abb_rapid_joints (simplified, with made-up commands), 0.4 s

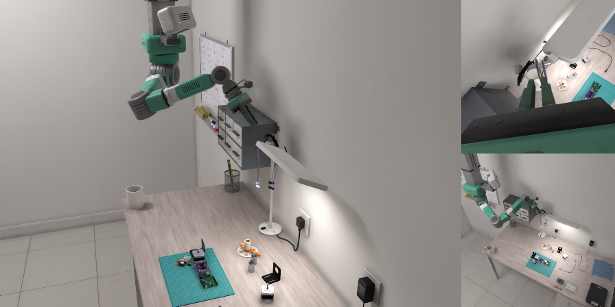R joints 32 79 -70 106 -110 77 21, 553 230 501, 42 45 -79, 74 -67 1, 13. Torso joints 285. Base. Camera 2054 -397 1008, -88 31 -36, 33 94 0
MoveAbsJ [32.4,78.9,-69.9,105.6,-110.1,76.9,21.0], v10, fine, tool0;
g_MoveTo 12.9;
Set_torso [284.6];
Set_base [0.0,0.0,0.0];

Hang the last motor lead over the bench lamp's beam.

MoveAbsJ [35.0,77.5,-69.6,109.1,-111.1,75.8,21.6], v40, fine, tool0;
Set_base [0.1,-0.1,0.0];
